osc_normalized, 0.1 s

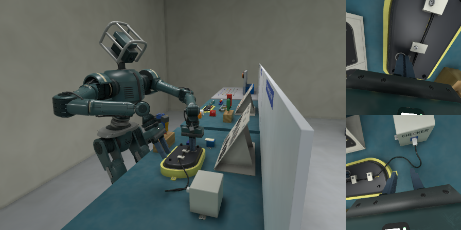R 538 -282 155, 45 10 -89, 24 -97 1, 36. L 522 -17 71, -1 0 -100, -98 -21 1, 3. Base. Camera 1015 -925 524, -54 80 -25, 83 55 -4

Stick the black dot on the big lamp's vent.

[0.000, 0.000, 0.000, 0.000, 0.000, 0.000, 0.35, -0.007, 0.001, 0.005, 0.000, 0.000, 0.000, 0.74, 0.000, 0.000, 0.000]
